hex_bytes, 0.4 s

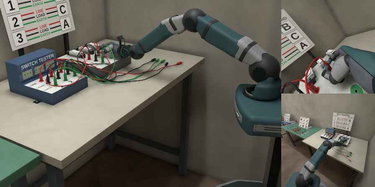R -229 586 1762, -98 21 -2, -2 0 100, 1, tips 19 35 106, 18 57 109, 7 45 63. Base. Camera 667, 0 43 90, 100 1 0

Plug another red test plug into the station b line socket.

7657F980D8346A27E0FFF7FA8137ED7FE7EC7EE800800800800800800
